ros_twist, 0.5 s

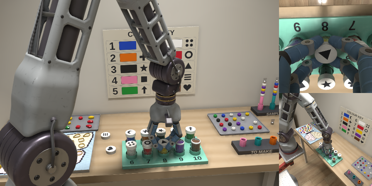R 547 -307 57, 2 2 -100, 4 100 2, 6, tips 20 -10 144, 18 12 145, -18 12 144, -18 -11 144. Camera -156 -170 537, 92 -8 -39, -10 -99 -3

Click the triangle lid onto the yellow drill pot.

twist: {linear: {x: 0.001, y: -0.002, z: 0.025}, angular: {x: 0.00, y: 0.00, z: 0.00}}
gripper: {position: 0.002}
thumb: {thumb_x: 0.002, thumb_y: -0.028, thumb_z: 0.010}
index: {index_x: -0.002, index_y: 0.040, index_z: 0.018}
middle: {middle_x: -0.002, middle_y: 0.035, middle_z: 0.015}
ring: {ring_x: -0.002, ring_y: -0.044, ring_z: 0.018}
